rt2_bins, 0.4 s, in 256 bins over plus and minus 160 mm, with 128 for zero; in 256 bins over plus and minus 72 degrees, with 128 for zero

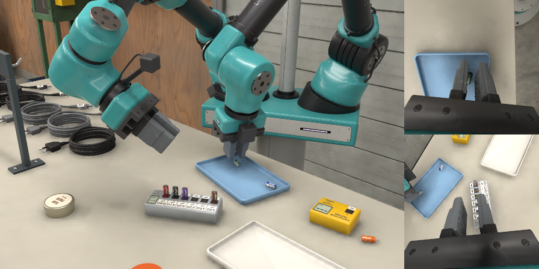R 770 -72 138, -9 78 -62, 99 11 0, 20. L 565 -8 34, -21 -18 -96, -66 75 0, 15. Camera 1389 225 435, -86 -32 -39, -35 94 -1

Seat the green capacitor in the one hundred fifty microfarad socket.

0 128 128 128 128 128 128 200 128 128 120 128 128 128 215
